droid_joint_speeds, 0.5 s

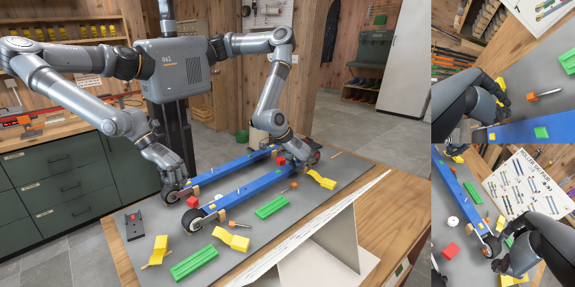R joints 58 100 -83 122 -106 25 -158, 451 -250 163, 0 0 -100, 91 42 0, 18, tips 17 22 124, 26 70 125, 6 44 75, -13 40 66. L joints 89 45 -120 102 57 -70 102, 570 191 90, -25 33 -91, -93 -35 12, 0, tips 17 -39 123, 24 -54 125, 6 -44 75, -13 -40 67. Torso joints 791. Base. Camera 1001 -462 576, -74 50 -45, 59 81 -6

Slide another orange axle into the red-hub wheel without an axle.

[0.00, 0.00, 0.00, 0.00, 0.00, 0.00, 0.00, 0.81, 0.000, 0.000, 0.000, 0.000, 0.000, 0.000, 0.000, 0.000, 0.000, 0.000, 0.000, 0.000, -0.02, -0.02, -0.09, 0.08, -0.47, 0.07, 0.15, 0.86, 0.000, 0.017, 0.000, 0.001, -0.016, 0.000, 0.000, 0.000, 0.000, 0.000, 0.000, 0.000, 0.000, 0.000, 0.000, 0.000]
